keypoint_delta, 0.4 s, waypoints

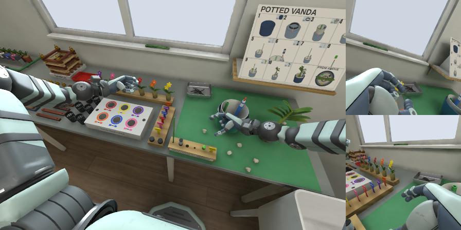R 181 501 338, -79 61 -5, -7 -1 100, 72, tips 12 -1 105, 19 84 105, 6 84 105, -8 34 55. L -149 387 457, 94 32 -13, -14 1 -99, 8, tips 14 -25 90, 15 -54 92, 5 -37 62, -8 -34 56. Base. Head 15 51. Camera 1445, 0 78 62, 100 0 0

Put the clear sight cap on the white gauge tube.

R429486493549546527545545465t500514500i501482500m500482500r500500500 L499500500501500504500500496t500501500i500500500m500500500r500500499 B500500500
